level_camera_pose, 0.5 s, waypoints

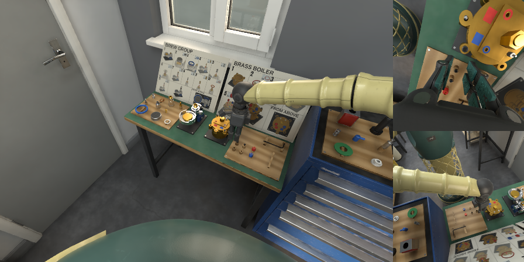R 178 658 577, 0 100 -1, 38 0 93, 32. Camera 1472, 0 74 67, 100 0 0
R544664394500600499538500593032

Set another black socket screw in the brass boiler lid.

R544672394500600500539500592018
